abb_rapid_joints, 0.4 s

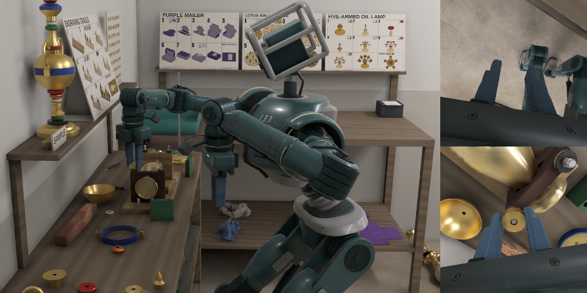R joints 94 45 -81 100 -85 101 -162, 464 -199 898, 0 0 -100, -62 78 0, 28. L joints 105 78 -79 126 -72 109 -129, 322 321 951, -1 0 -100, 0 -100 0, 32. Torso joints 257. Base. Camera 639 1586 1420, -24 -94 -25, -97 24 1
T_ROB_R: MoveAbsJ [93.7,44.6,-81.5,100.2,-85.3,100.6,-162.2], vmax, fine, tool0;
T_ROB_R: g_MoveTo 28.1;
T_ROB_L: MoveAbsJ [104.6,77.9,-78.8,125.6,-71.8,109.0,-128.9], vmax, fine, tool0;
T_ROB_L: g_MoveTo 31.7;
Set_torso [257.0];
Set_base [0.0,0.0,0.0];

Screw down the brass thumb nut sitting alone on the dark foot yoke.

T_ROB_R: MoveAbsJ [93.7,44.7,-81.5,100.2,-85.3,100.5,-148.8], vmax, fine, tool0;
T_ROB_R: g_MoveTo 0.1;
Set_base [-0.1,-0.1,0.0];
